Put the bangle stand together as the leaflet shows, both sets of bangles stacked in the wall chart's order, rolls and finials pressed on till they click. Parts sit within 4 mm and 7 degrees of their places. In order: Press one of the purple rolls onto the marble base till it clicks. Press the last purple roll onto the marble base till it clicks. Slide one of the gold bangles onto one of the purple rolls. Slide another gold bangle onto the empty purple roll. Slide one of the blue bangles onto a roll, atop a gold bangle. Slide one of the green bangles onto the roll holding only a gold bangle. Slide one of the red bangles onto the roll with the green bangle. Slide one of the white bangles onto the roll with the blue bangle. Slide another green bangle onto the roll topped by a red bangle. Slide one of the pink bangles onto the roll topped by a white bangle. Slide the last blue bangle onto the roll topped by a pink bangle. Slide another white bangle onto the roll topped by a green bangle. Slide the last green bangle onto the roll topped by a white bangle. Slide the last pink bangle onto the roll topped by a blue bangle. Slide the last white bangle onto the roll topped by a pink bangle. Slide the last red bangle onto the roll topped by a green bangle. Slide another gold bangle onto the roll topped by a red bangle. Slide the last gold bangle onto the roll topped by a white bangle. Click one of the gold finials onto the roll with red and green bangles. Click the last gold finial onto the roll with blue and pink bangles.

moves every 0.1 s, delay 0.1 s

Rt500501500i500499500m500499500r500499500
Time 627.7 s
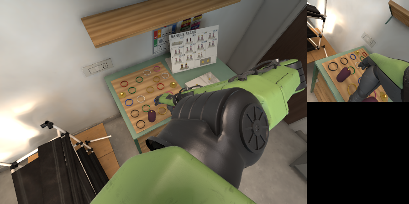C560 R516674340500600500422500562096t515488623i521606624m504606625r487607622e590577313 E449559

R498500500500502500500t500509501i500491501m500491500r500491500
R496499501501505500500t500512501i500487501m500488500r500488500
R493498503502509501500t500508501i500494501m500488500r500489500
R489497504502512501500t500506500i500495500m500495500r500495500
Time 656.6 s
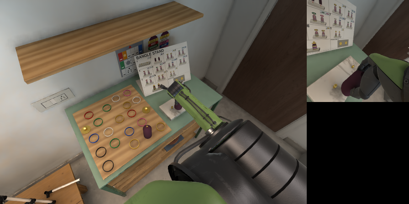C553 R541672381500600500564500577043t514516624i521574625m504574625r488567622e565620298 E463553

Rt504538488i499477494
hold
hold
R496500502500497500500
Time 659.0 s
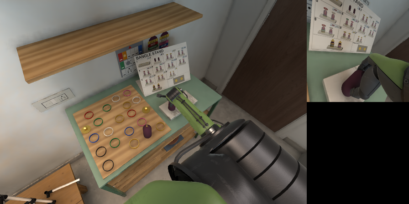C553 R531684388500600502532498595042t515517624i520574625m503574625r488567622e558623299 E463553

R500502500498503500500
R501496500499504500500
R500491500499504500500
R499491500
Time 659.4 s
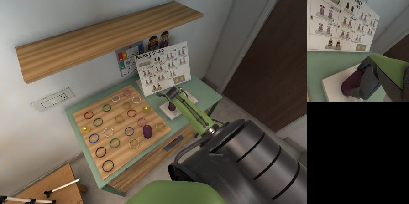C554 R532683385500600500537500593043t514517624i521574625m503574625r488567622e558623297 E463553

R499492500501501500500t504538488i499477494
Rt505536489i499479494m501487496
R498493499t504534490
Rt504533491i498480495m500487496
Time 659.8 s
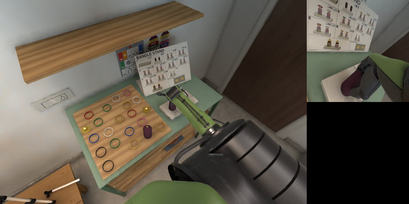C554 R533682385500600500538500593043t515516624i522574626m504574626r488567622e559622297 E463553

R498495499t503525495i498485497m500491498
R498497499500500500500t501509499i500495499m500497499
R498499499500499500500t500499500i500501500m500501500r500501500
R498500500t500499500i500502500m500503500r500503500
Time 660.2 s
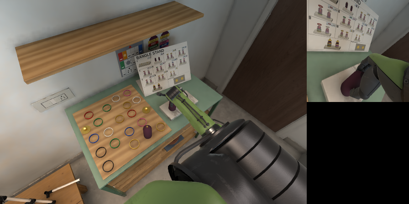C553 R532683385500600500537500593045t515515625i522574626m504575626r488567622e559623297 E463553

R498501500500499500500t500498500i500503500m500504500r500504500
Rt500497499i500504500m500504500r500505500
Rt500490499i500511500m500510500r500516500
R499501499t500488500i499514500m500514500r500517501
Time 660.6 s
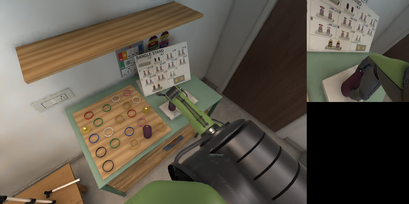C553 R532683386500600500536500593053t515511624i522579626m504580626r488572622e558623298 E463553

Rt500492500m500510499r500515500
Rr500509499
hold
R501495500500502500500t500501500
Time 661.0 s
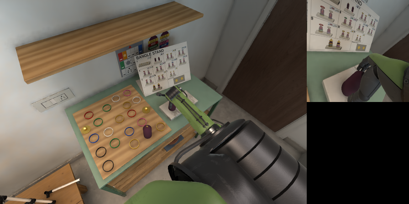C553 R532683386500600500536500593075t515502624i521592626m504591625r487591622e558623298 E463553

R502485500500505500500
R501472500500509500500
R500459499500513500500
R493457493500510500500
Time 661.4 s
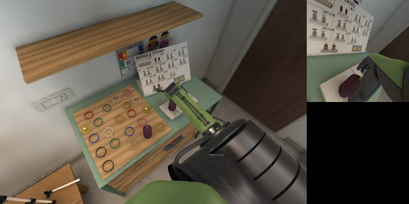C553 R532674386500600500545500589074t515502624i521592626m504591625r487592621e559622299 E463553

R481465482499499499500
R472478472499489499500
R469490469499484500500
R470498468498482500500
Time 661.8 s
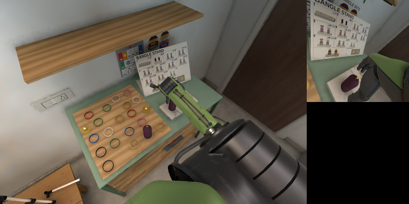C553 R524661377500600500541500591074t515502624i521592626m504591625r487592621e561622298 E463553

R470501469498481500500
R470502469499480500500
R470503468499480501500
R471503467500481501500
